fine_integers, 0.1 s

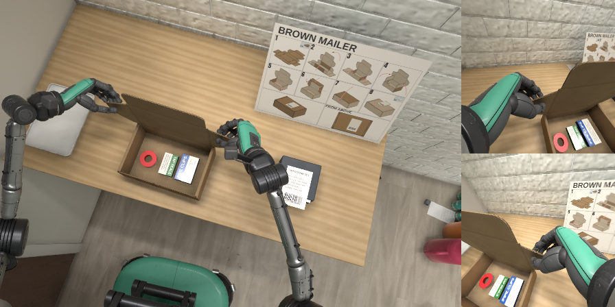R 635 -138 1048, 4 67 -74, 100 -7 0, 11, tips 15 33 124, 21 57 126, 4 61 125, -13 58 122, -27 61 110. L 659 163 1051, -2 -67 -74, -100 2 1, 11, tips 15 -35 125, 21 -61 125, 4 -59 125, -12 -60 122, -28 -62 109. Base. Camera 381 -216 1874, 25 5 -97, 21 -98 0
63505,-13814,104830,-18641,-17345,-7120,1062,1534,3328,12444,2125,5699,12581,395,6081,12541,-1273,5777,12201,-2737,6142,10962,65903,16346,105073,17749,-18043,6746,1065,1506,-3476,12468,2094,-6140,12533,408,-5941,12537,-1223,-6037,12164,-2782,-6210,10915,0,0,0

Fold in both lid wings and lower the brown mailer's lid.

63507,-13809,104830,-18640,-17346,-7120,229,1534,3728,12444,2125,5099,12581,395,5581,12541,-1273,5177,12201,-2737,5542,10962,65899,16330,105065,17746,-18044,6744,163,1506,-3976,12468,2093,-5640,12533,408,-5441,12536,-1223,-5537,12164,-2782,-5710,10915,4,-2,0
